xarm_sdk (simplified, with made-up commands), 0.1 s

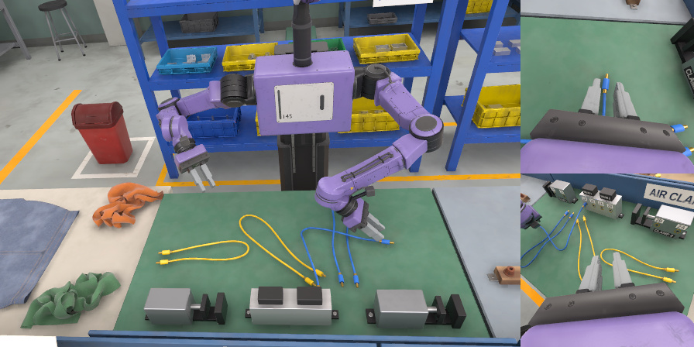R 441 -311 209, 63 47 -62, 60 -80 0, 23. L 506 207 48, 19 72 -67, 97 -26 0, 26. Base. Camera 1293 -40 972, -76 -9 -64, -4 99 -9
right.set_servo_cartesian([441.5, -311.3, 208.9, -180.0, -51.7, 36.6])
right.set_gripper_position(212)
left.set_servo_cartesian([506.2, 207.1, 47.5, -180.0, -48.0, 74.8])
left.set_gripper_position(238)
base.move(0.0, 0.0, 0.0)

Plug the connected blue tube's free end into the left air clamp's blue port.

right.set_servo_cartesian([441.6, -311.5, 209.2, -180.0, -51.7, 36.6])
left.set_servo_cartesian([509.5, 219.9, 28.0, -180.1, -48.0, 74.9])
base.move(-0.1, 0.0, 0.0)
